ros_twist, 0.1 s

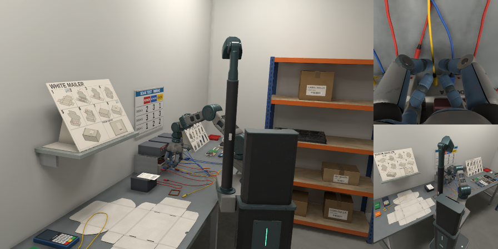R 529 446 55, 4 12 -99, -41 91 9, 24, tips 0 -20 158, 20 0 158, 0 23 159, -20 0 157. Base. Camera -1463 373 731, 98 -1 -20, 0 -100 3

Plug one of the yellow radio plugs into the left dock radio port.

twist: {linear: {x: 0.000, y: 0.000, z: 0.000}, angular: {x: 0.00, y: 0.00, z: 0.00}}
gripper: {position: 0.021}
thumb: {thumb_x: 0.000, thumb_y: 0.000, thumb_z: 0.000}
index: {index_x: 0.000, index_y: 0.000, index_z: 0.000}
middle: {middle_x: 0.000, middle_y: 0.000, middle_z: 0.000}
ring: {ring_x: 0.000, ring_y: 0.000, ring_z: 0.000}
cmd_vel: {linear: {x: 0.000, y: 0.000}, angular: {z: -0.01}}
